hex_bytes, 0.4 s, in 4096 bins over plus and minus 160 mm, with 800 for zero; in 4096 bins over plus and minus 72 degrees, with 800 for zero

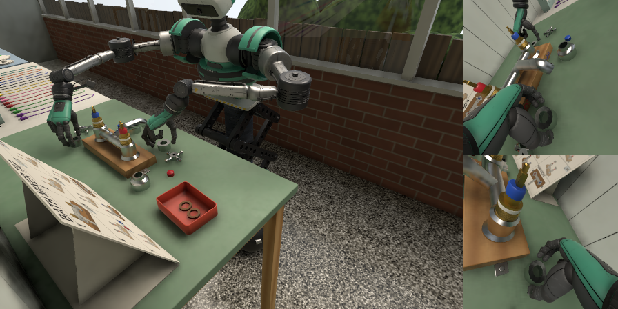R -600 503 875, 0 100 1, 6 1 -100, 56, tips 15 11 125, 24 82 125, 7 83 125, -10 40 66, -21 39 59. L -262 503 829, 0 100 0, 100 0 7, 56, tips 15 -12 124, 24 -82 125, 6 -82 125, -10 -40 66, -22 -39 59. Base. Camera 1380, -2 56 83, 100 4 0

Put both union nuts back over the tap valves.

7FC8098608008008006A08008008008008008008008008008008008008008008008037F885B8047F380D6B9800800800800800800800800800800800800800800800800800800
